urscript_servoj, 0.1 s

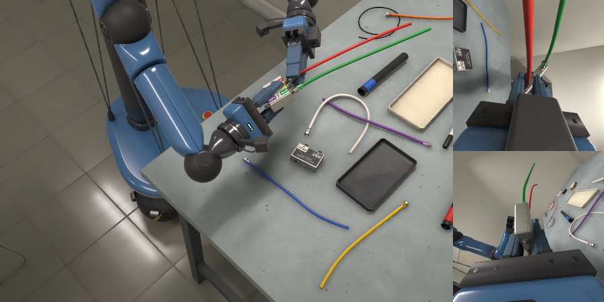R joints 20 29 40 94 -104 119, 571 -161 222, 14 98 15, 66 2 -75, 24. L joints -19 8 86 69 -44 -5, 575 -106 226, 48 -85 -20, -26 -36 90, 21. Torso joints 775. Base. Camera 876 -720 932, -35 44 -83, 79 61 -1
servoj([0.3406, 0.4991, 0.7030, 1.6400, -1.8130, 2.0836]) # right
rq_move(190) # right
servoj([-0.3294, 0.1445, 1.4996, 1.1988, -0.7721, -0.0887]) # left
rq_move(197) # left
set_torso([0.775])
set_base([0.000, 0.000, 0.0000])

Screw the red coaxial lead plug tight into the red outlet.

servoj([0.3404, 0.4979, 0.7049, 1.6423, -1.8134, 2.0844]) # right
rq_move(253) # right
servoj([-0.3783, 0.1471, 1.6156, 0.7907, -0.8241, 0.4013]) # left
set_base([0.000, 0.000, 0.0002])
